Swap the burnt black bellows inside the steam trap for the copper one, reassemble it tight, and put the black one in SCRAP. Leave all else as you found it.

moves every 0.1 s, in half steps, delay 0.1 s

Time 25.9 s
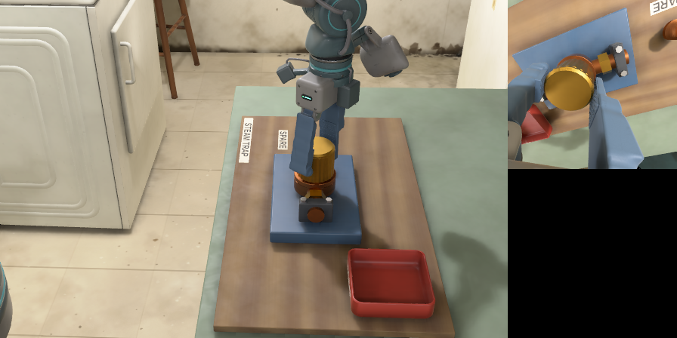C535 R525652476501600499555500584061e446538451

R465496499502378504500
R464496491501378502500
R466496486501378502500
R470496480501380502500
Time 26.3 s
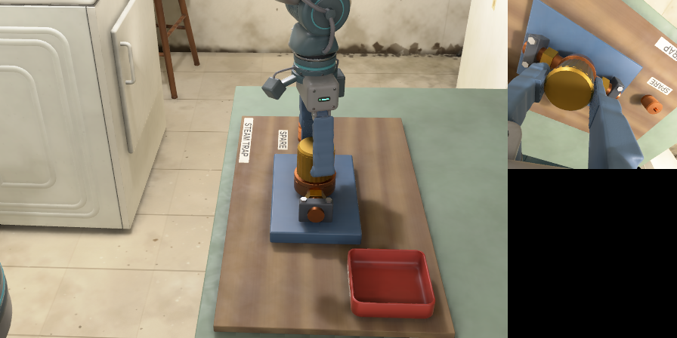C535 R520652477501600500473500596061e443534451

R474496474499380503500
R479496470499380503500
R484496468499380503500
R492496464499380503500
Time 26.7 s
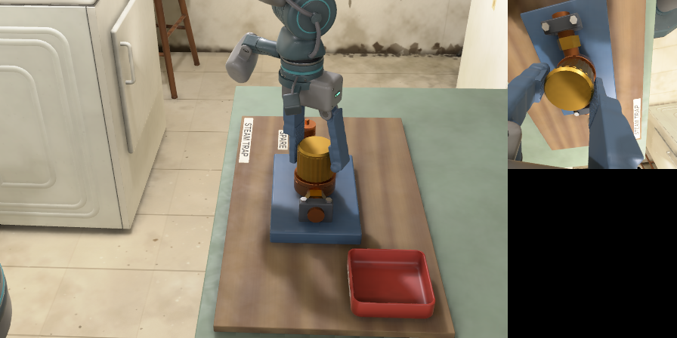C535 R515652473501600500410501543061e441530449

R498496464498380501500
R505496465498380501500
R510498468498380501500
R514498472500388500500
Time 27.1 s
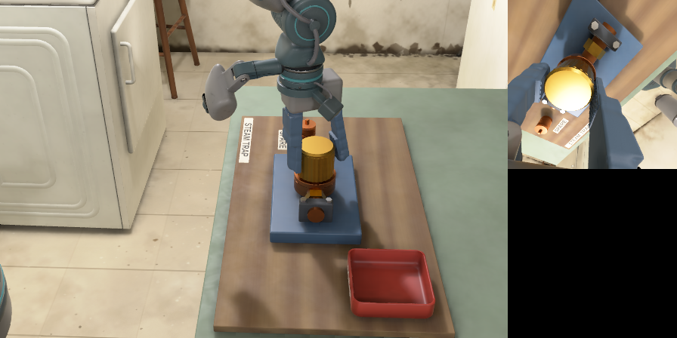C535 R515652467500600501408501460061e441529446

R515498479500404500500
R511498485499432498500
R505498491499466498500
hold
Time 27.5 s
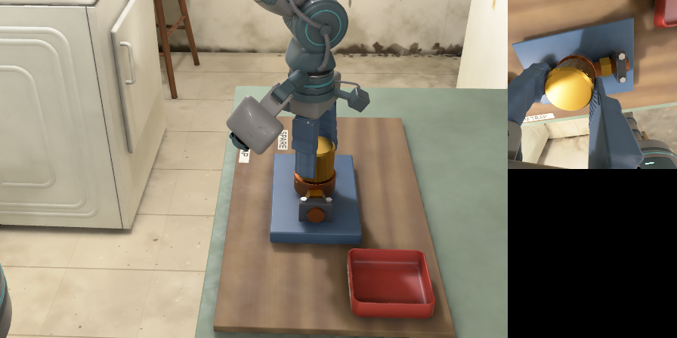C535 R518652464500600500453500412061e443531444

hold
R498498496499502498510
R498498494500502500508
hold
hold
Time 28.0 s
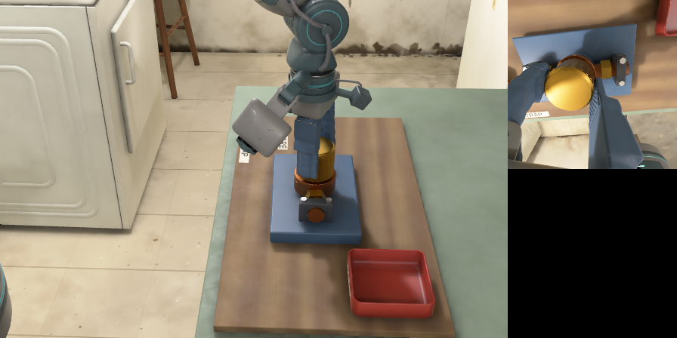C535 R518652463500600500457500410061e443531444

R497496497
R495496498499508498500
R490496498499522498500
R483496505500560500500
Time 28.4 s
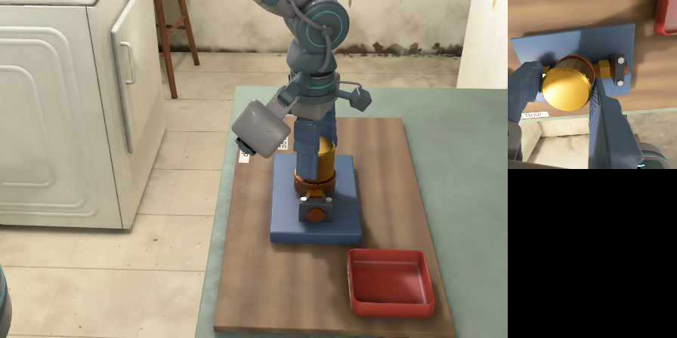C535 R518652463500600500455500411069e443531444

R476496516500600500500
R477496527500624500500
R481498532500628500500
R490498532500628500500
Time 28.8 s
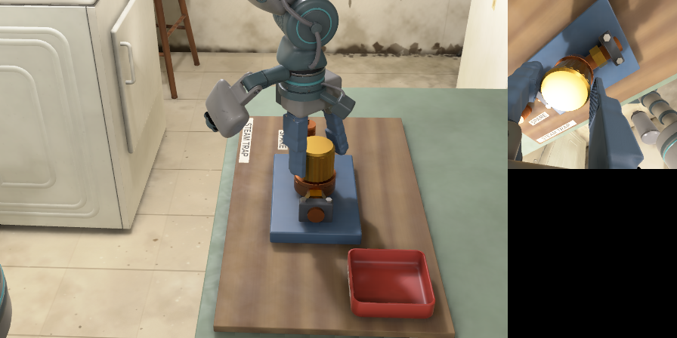C535 R514652466500600500413500451069e441529446

R498498531500628500500
R505496533500628500500
R510496530500626500500
R520496526500626500500
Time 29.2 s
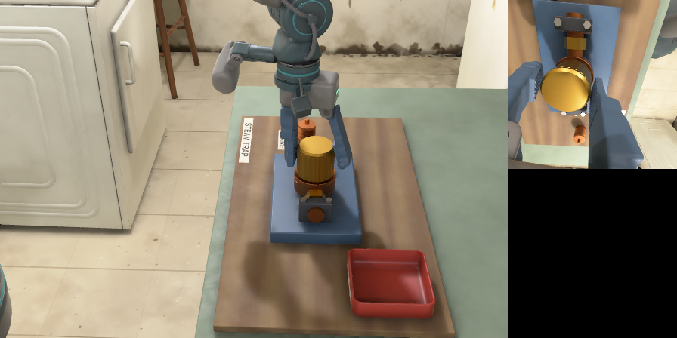C535 R514652473500600499407500537069e441530449

R524498520500628500500
R530498514502628499500
R531498507501628497500
R533496497499626498500
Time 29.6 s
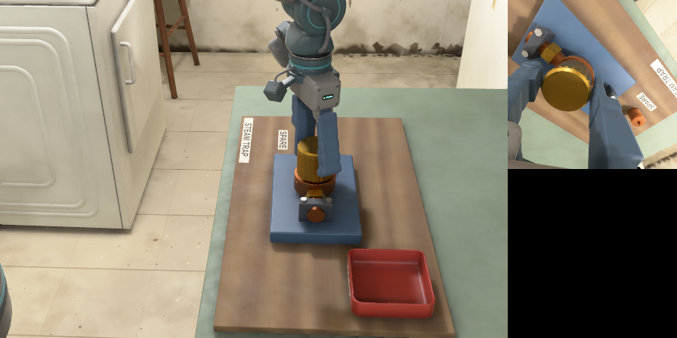C535 R519652478499600500471500596069e444535452

R533496491499626498500
R530498483499628498500
R526498478499628498500
R519498473499626498500
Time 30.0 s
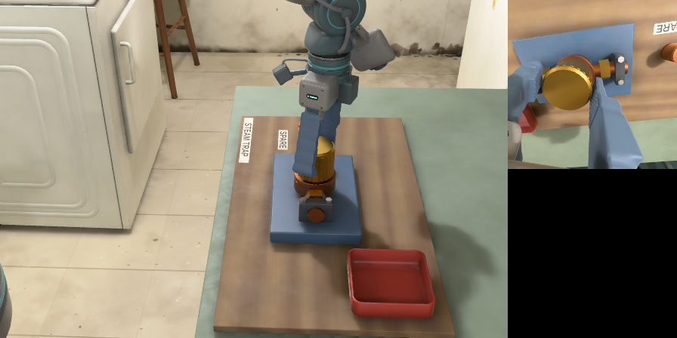C535 R526652476500600500556500583069e447539451

R515496468499626498500
R504496464500628500500
R500496463500624500500
R491496467499610498500
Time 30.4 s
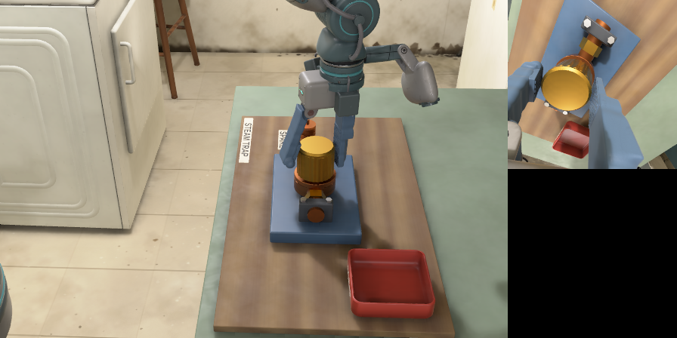C535 R529652471500600500600500509069e449541448

R487498475497590499500
R488496488497554499500
R492498497500520500460
R494498500500502500460
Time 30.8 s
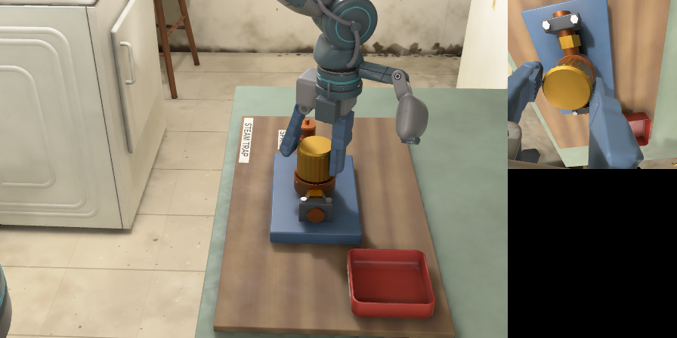C535 R528652466500600500586500448069e448538445

R496498500500500500460
hold
R497496499500500500490
R497496499500500500490
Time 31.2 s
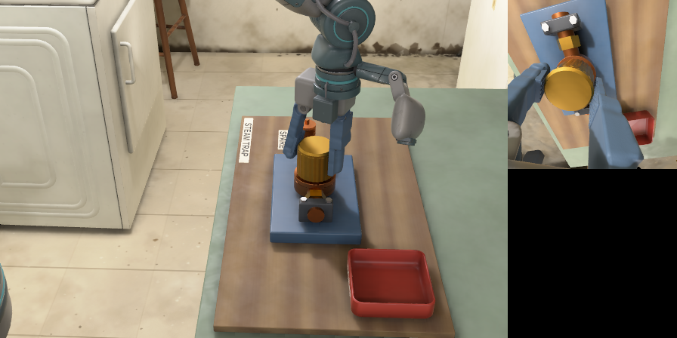C535 R527652466500600500585500447061e448538446

R497496499501494502490
R500496504501468502500
R503496512501438502500
R502496521501408502500
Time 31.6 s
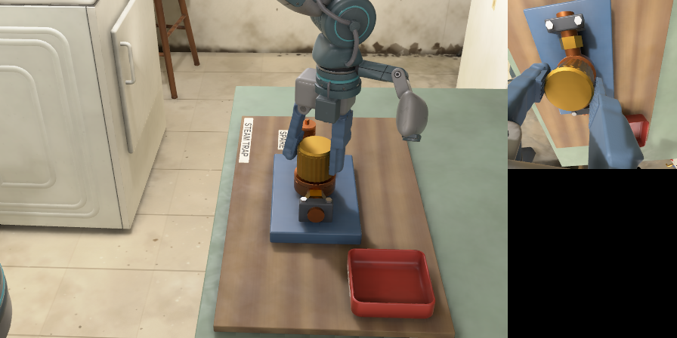C535 R528652467500600500591499459060e448538446

R500496526501390502500
R492496527501380502500
R487496527501378502500
R480496524501378502500
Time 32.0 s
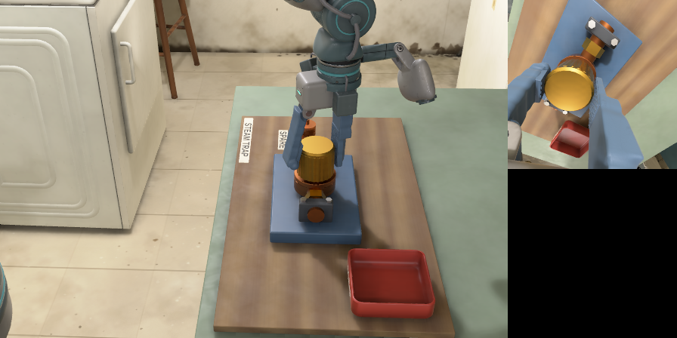C535 R528652472501600500594499534060e448540448

R475496519501378502500
R469496515501378502500
R467496509501380502500
R464496502501380502500
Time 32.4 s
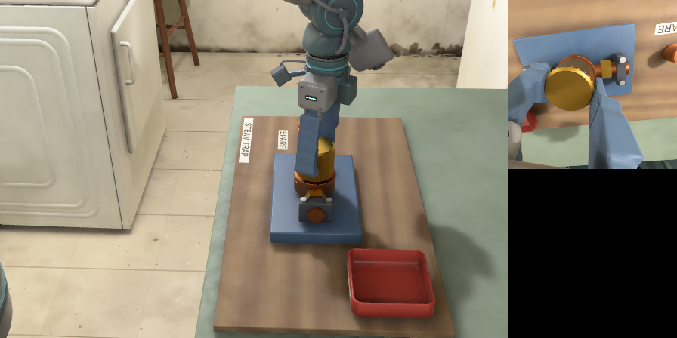C535 R524651477501600500535500594060e446538451

R464496496501380502500
R465496489501378502500
R467496483501380502500
R471496477501380502500
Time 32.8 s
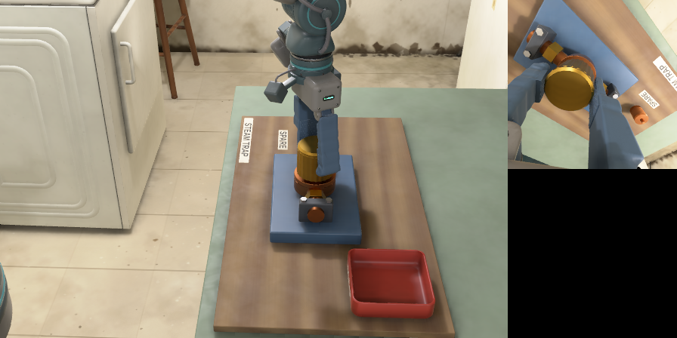C535 R518651476501600500452500588060e443533451

R476496473501380502500
R483496468501380502500
R488496466500380500500
R494496466500380500500
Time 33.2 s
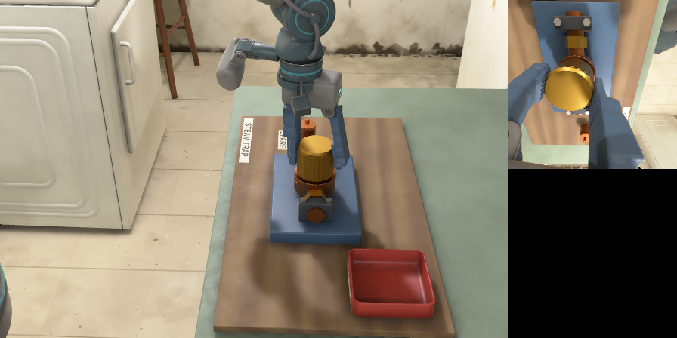C535 R514651472501600500403500523060e441530449

R501496465498380501500
R508496466498380501500
R513496469500382500500
R516496476500396500500
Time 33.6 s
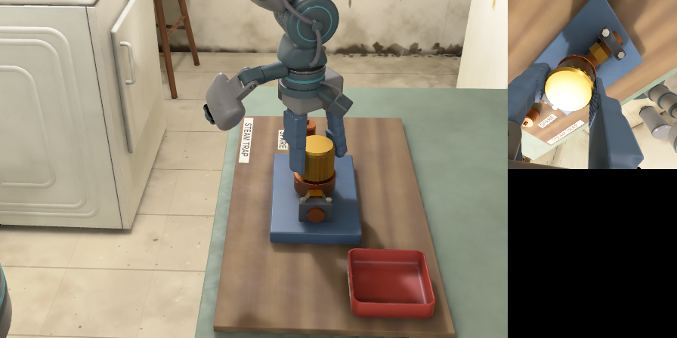C535 R515651466500600501419500442060e441529446

R514496481500416500500
R508496488499450498500
hold
hold
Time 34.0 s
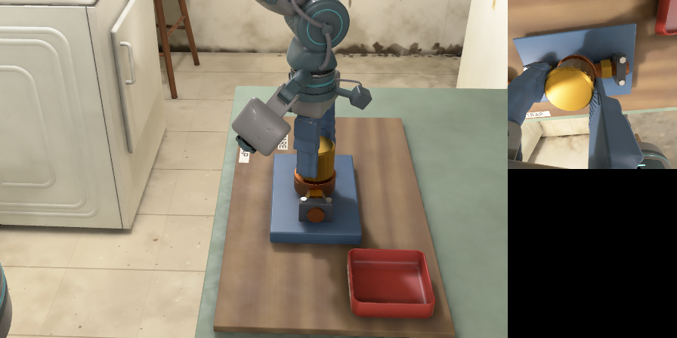C535 R518651464500600500457500410060e443531444

hold
R498496494500502500510
R498496494500502500508
hold
R497498497499500498500
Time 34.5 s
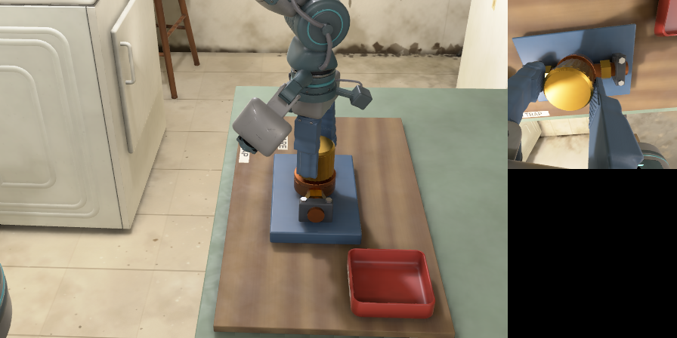C535 R518651463499600500457500410071e443531444

R495498498499504498500
R492498497500512500500
R487498501500540500500
R480498510500582500500
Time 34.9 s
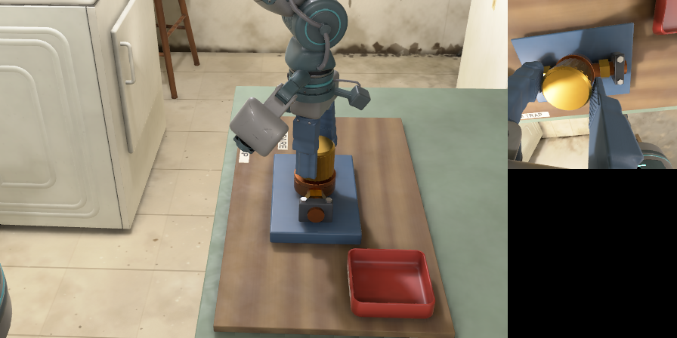C535 R517651463500600500454500411069e443530444

R476496521500614500500
R477496529500626500500
R485496532500628500500
R494498533500628500500
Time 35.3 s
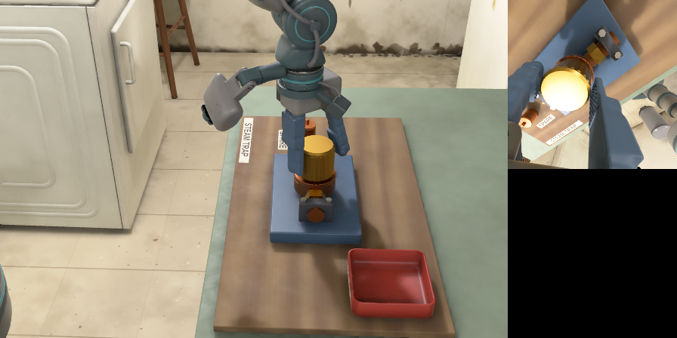C535 R514651467500600500408500461069e441528446

R503496533500628500500
R509498531500628500500
R516496528500628500500
R521498524500626500500
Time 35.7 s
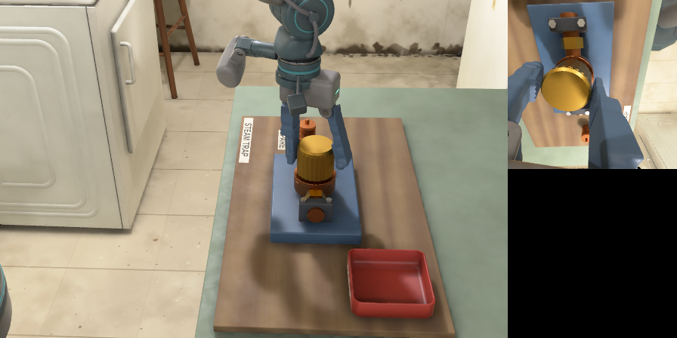C535 R514651474500600499412500547069e441530450

R527498517500626500500
R531496511501628497500
R533496501501628497500
R533496495499628498500
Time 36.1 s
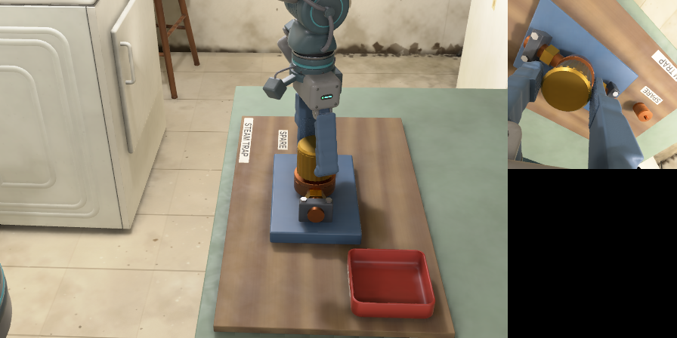C535 R520651478499600500481500598069e444535452

R531498487500626500500
R529498481499626498500
R523498473499626498500
R517496469499628498500
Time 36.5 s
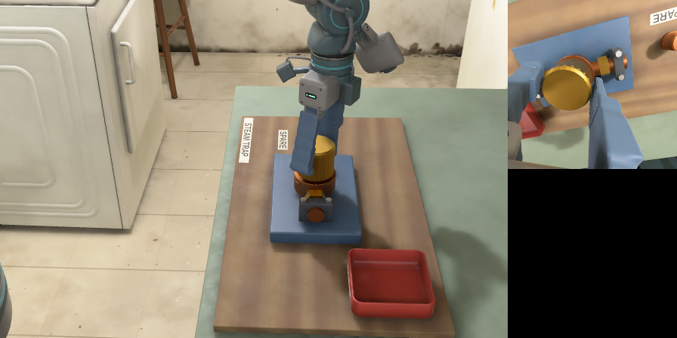C535 R526651476499600500564500576069e447540451

R510496466499628498500
R501496465499628498500
R494496466498618501500
R488496470498602501500
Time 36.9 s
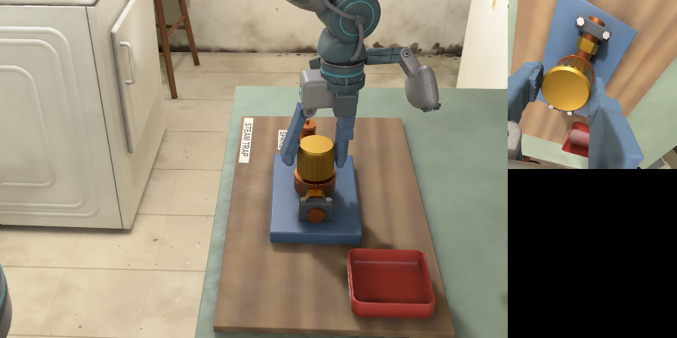C535 R529651470500600500600500498069e448540447

R488498481498572501500
R488498492499536498500
R493498499499510498460
R496496500500500500460
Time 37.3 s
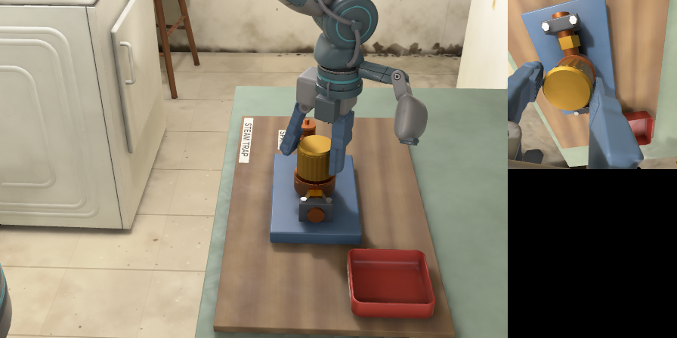C535 R527651466500600500585500447069e448538445

R497496499500498500460
R497496499500498500460
R497496499500498500490
R497498499501500502490
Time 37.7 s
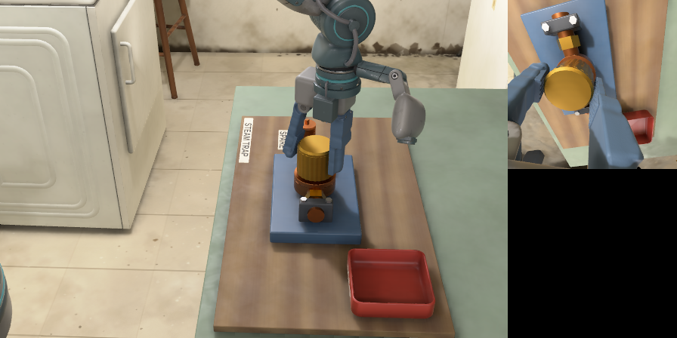C535 R527651466501600500585499447061e447538446

R499498503501484502490
R501496508501454502500
R502496516501420502500
R501496523501396502500
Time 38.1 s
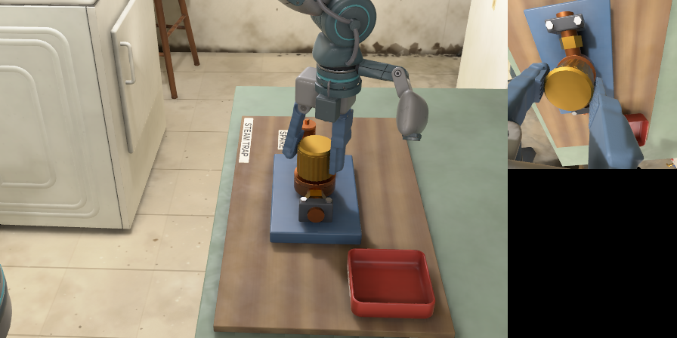C535 R528651467500600500591499459061e448538446

R494496528501384502500
R490496528501380502500
R482496525501380502500
R477496523501378502500
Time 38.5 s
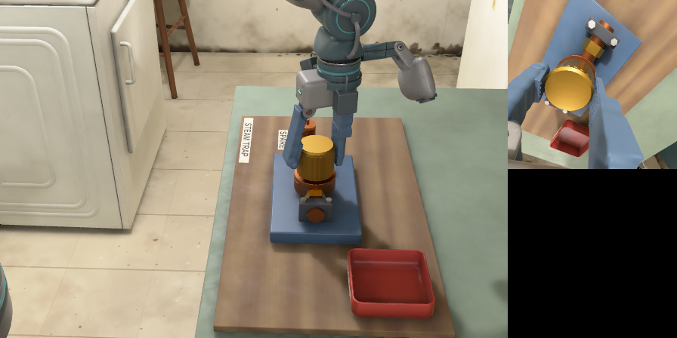C535 R528651472501600500594499534061e448539449

R473496518501378502500
R468496511501378502500
R466496506501380502500
R464496497501380502500
